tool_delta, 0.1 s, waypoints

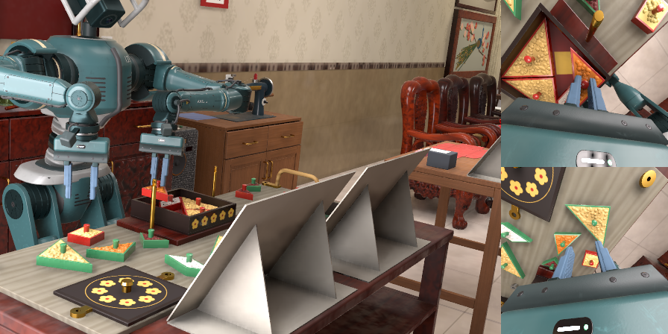R -331 401 1395, 1 100 0, -99 1 -12, 40. L -201 439 1695, -2 97 -24, -100 0 5, 14. Base. Camera 1406, 2 22 98, 100 -9 0

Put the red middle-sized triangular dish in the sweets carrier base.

R500500500 L499510505499500503486 B500500500
